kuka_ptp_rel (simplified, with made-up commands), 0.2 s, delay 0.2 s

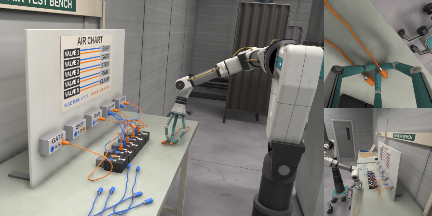R joints 66 80 -94 85 107 -57 -109, 448 -562 15, 8 29 -95, -26 93 26, 15, tips 0 -13 199, 12 8 200, -12 7 200. Torso joints 486. Base. Camera 183 948 607, 21 -94 -26, -97 -23 7

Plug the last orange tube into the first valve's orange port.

GRIP(8.6)
SET_thumb({thumb_x 0.0, thumb_y 2.9, thumb_z -0.9})
SET_index({index_x 3.4, index_y 2.3, index_z -0.9})
SET_middle({middle_x -3.6, middle_y 2.5, middle_z 0.2})
